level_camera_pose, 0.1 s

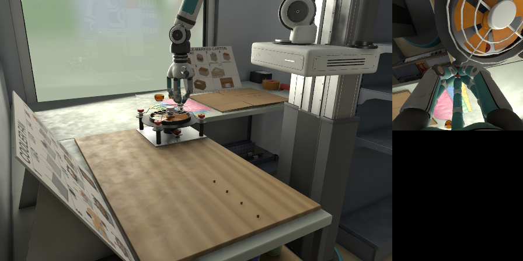R -59 301 1232, 0 100 0, -77 0 63, 12, tips 0 -15 147, 14 -4 146, 8 12 147, -8 11 147, -13 -4 147. Base. Camera 1243, 0 33 94, 100 -1 0
R485575558500600500423500563012t500500500i500500500m500500500r500500500l500500500 B500500500

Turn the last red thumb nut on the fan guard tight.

R485575558500600500402500521012i499500500m500501500
